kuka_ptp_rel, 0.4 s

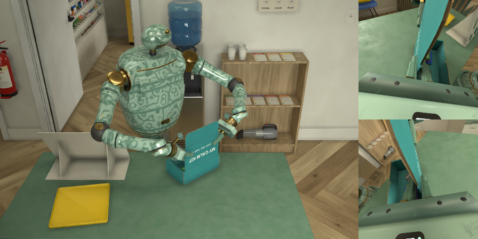R joints 63 45 -70 89 137 -62 -53, 500 -101 953, 0 85 -53, 100 -1 -1, 14. L joints 63 40 -70 90 131 -60 -48, 499 56 955, -1 -85 -53, -100 1 0, 8. Torso joints 345. Base. Camera 1693 -1036 2002, -70 52 -49, 60 80 -3

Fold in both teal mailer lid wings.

R: PTP_REL {A1 -1.14, A2 8.62, A3 1.25, A4 2.27, A5 7.15, A6 -4.22, A7 -4.63}
R: GRIP(54.2)
L: PTP_REL {A1 0.06, A2 0.02, A3 0.03, A4 -0.01, A5 0.07, A6 -0.07, A7 0.03}
L: GRIP(5.1)
